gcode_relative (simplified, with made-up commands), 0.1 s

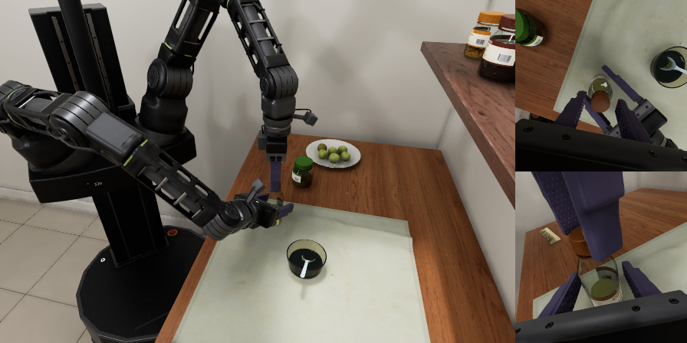R 440 337 821, -37 82 -44, 91 41 0, 70. L 449 322 911, 0 0 -100, 81 -58 0, 50. Camera 1014 -78 1427, -70 43 -58, 52 85 0

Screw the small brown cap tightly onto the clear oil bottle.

T1 G91 G1 X4.4 Y-9.3 Z5.6 A0.0 B0.0 C-0.5 S69.8
T2 G91 G1 X-0.5 Y-0.7 Z11.6 A-0.3 B-0.4 C0.5 S50.4
